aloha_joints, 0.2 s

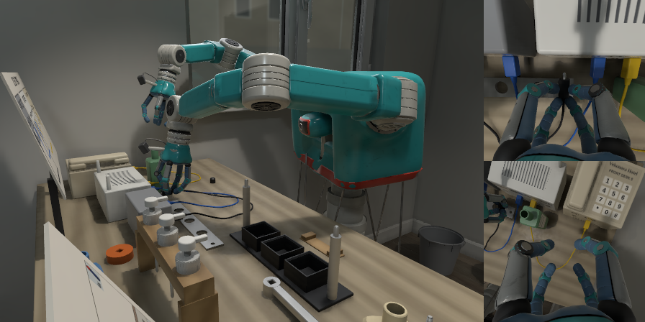R joints 117 50 -98 78 115 -64 145, 601 -139 198, 27 21 -94, -9 -97 -24, 45, tips 0 -29 123, 29 0 124, 0 29 123, -29 0 123. L joints 103 33 -94 78 -88 73 41, 568 92 46, 20 7 -98, 89 -43 15, 16, tips 0 17 122, 18 0 122, 0 -13 121, -10 0 122. Torso joints 300. Base. Camera 551 941 351, -20 -94 -27, -98 21 -1
[1.791, 0.579, -1.638, 1.363, -1.530, 1.271, 0.710, 0.13, 0.000, 0.017, 0.122, 0.018, 0.000, 0.122, 0.000, -0.013, 0.121, -0.010, 0.000, 0.122, 2.037, 0.870, -1.719, 1.363, 2.003, -1.125, 2.527, 0.36, 0.000, -0.029, 0.123, 0.029, 0.000, 0.124, 0.000, 0.029, 0.123, -0.029, 0.000, 0.123, 0.300, 0.000, 0.000, 0.000]

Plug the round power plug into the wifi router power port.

[1.784, 0.557, -1.638, 1.285, -1.527, 1.276, 0.663, 0.01, 0.000, 0.012, 0.119, 0.007, 0.000, 0.117, 0.000, -0.004, 0.117, 0.001, 0.000, 0.117, 2.037, 0.870, -1.719, 1.364, 2.003, -1.125, 2.527, 0.36, 0.000, -0.029, 0.123, 0.029, 0.000, 0.124, 0.000, 0.029, 0.123, -0.030, 0.000, 0.123, 0.300, 0.000, 0.000, 0.000]
